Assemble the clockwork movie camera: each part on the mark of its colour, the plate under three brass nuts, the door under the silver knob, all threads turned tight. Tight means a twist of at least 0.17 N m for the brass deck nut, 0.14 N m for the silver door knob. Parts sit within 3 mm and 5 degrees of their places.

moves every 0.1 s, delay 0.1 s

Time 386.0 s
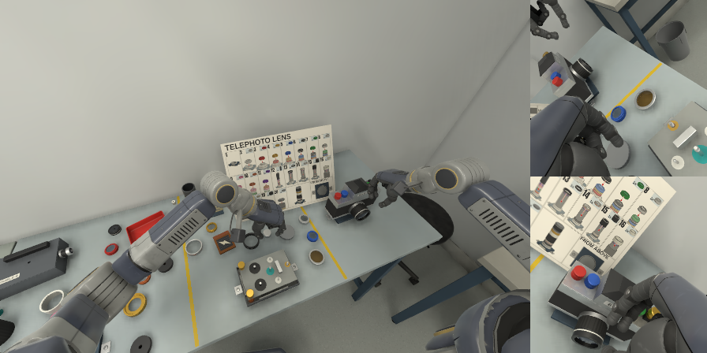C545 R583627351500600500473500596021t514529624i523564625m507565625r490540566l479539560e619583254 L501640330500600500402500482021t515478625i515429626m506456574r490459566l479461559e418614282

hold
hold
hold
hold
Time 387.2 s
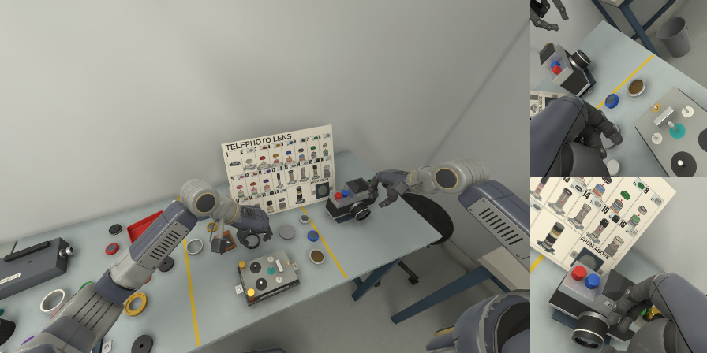C545 R584628352500600500473500596021t514529624i523564625m507565625r490540566l479539560e619584254 L485641323500600500403500476027t515482625i515425626m506456574r490459566l479461559e411621268

L444505474500495500500e488515448
L444505474499495500500
L444505475499495501500
L444506475499495501500
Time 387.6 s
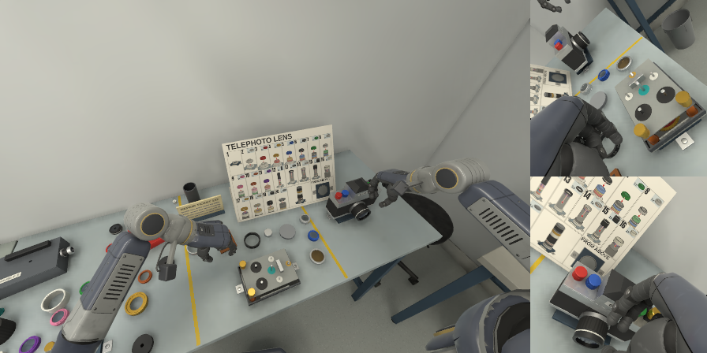C545 R584627352500600500473500596021t514529624i523564625m507565625r490540566l479539560e619584254 L461643313500600501405501468027t515482625i515425626m506456574r490459566l479461559e409628244

L444506474499495501500e510507459
L444506474499495500500e510504464
L444507474499495500500e509502470
L444508474499495501500e506499475
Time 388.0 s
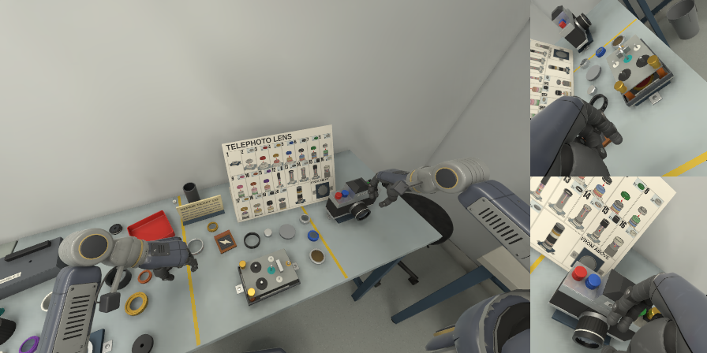C545 R584627352500600500473500596021t514529624i523564625m507565625r490540566l479539560e619584254 L436646302501600501408501460027t515482625i515425626m506456574r490459566l479461559e415630228

L444508474499495501500e501497479
L444508474499495500500e497495481
L444508475499494500500e494494485
L444508475500494501500e497497492
